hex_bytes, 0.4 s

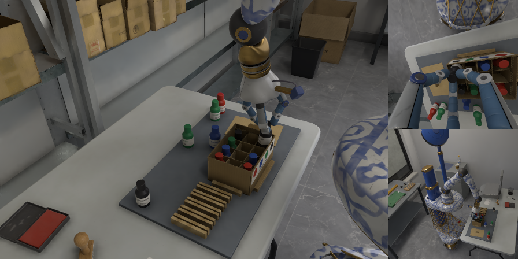R 160 457 649, 25 97 8, -92 26 -29, 15, tips 0 -17 145, 12 7 145, -14 8 145. Base. Camera 1147, -1 59 81, 100 3 0

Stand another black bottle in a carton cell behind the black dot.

8058989C58AD809800FFA800800800800800800800800800800800800
